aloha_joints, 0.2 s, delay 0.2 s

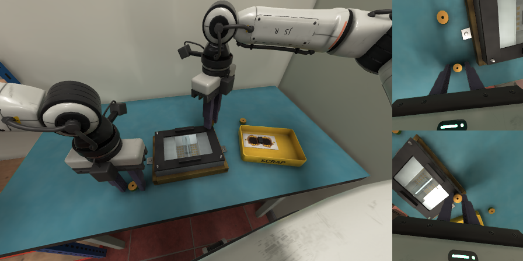R joints 106 44 -97 104 -78 92 -152, 448 -194 79, 0 0 -100, 52 -85 0, 23. L joints 114 24 -113 117 -75 69 68, 358 71 15, -1 0 -100, -29 -96 0, 40. Torso joints 236. Base. Camera 145 -28 405, 64 -24 -73, -36 -93 0
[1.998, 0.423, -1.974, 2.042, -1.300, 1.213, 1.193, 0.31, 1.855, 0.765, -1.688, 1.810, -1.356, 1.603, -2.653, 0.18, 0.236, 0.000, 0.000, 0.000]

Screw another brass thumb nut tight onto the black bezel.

[1.997, 0.425, -1.976, 2.043, -1.304, 1.210, 1.192, 0.11, 1.841, 0.766, -1.693, 1.815, -1.368, 1.591, -2.650, 0.11, 0.236, 0.000, 0.000, 0.000]
